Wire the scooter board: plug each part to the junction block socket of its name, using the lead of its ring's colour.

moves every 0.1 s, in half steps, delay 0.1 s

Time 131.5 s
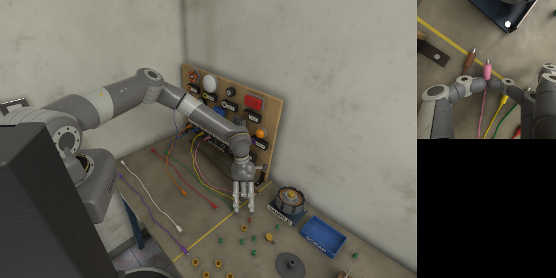C535 R541693420519597484474490404000t500487657i530609670m500510659r470613667e444577440

R433434514501490499500t500503498i500501499r500492505
R424438532503484497500t500504498i500499501m500494497r500492505e412446522
R422444548504480496500i500498501m500493496r500493504
R426452558504476496500t500505497m500492495
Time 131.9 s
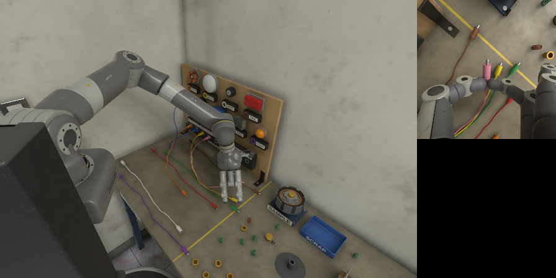C535 R525679425523597489483492402000t500487657i530608671m500510660r470603673e428564445

R431460564506472498500t500506497m500490495r500497501
R432464568506472498500t500507496i500497502m500490494r500497501
R433468572507472496500i500495503r500497501
R433470575509472498500r500496502
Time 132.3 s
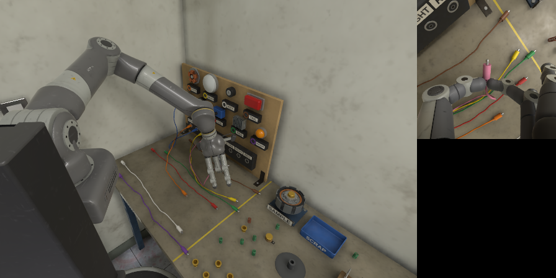C535 R508669441528596500507498400000t500487658i530606672m500510660r470598675e405551445

R433470575507472499500i500498501e431474489
R434472577507470499500i500499501m500489494e434476486
R436474578507470499500i500498501
R437472577507472499500i500499500
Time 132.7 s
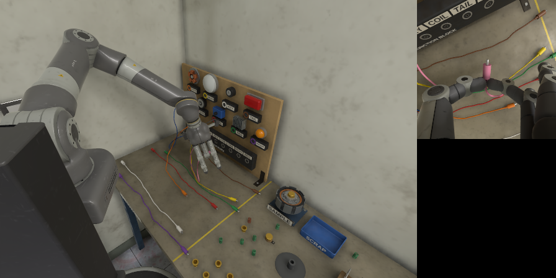C535 R495664456528596510526503404000t500487658i530604673m500510660r470595677e393546443

R437470577508472501500i500502498
R439470578508472501500i500500499
R440472580508470501500i500497501
R442474583508470501500i500494503
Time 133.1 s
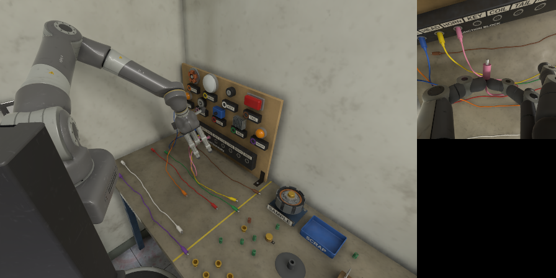C535 R480657474525594521547508412000t500487658i530603673m500510660r470595677e383540439

R445474586507474502500i500494503e478490490
R452474588507478502500e483496493
R462476593505482503500e497502500
R476478596504488502500
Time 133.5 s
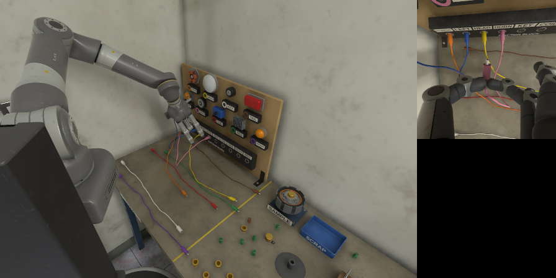C535 R469652493519593530563512423000t500487658i530596676m500510660r470595677e378538436

R499486592
R518494578501498501500
R526500554
R525500531
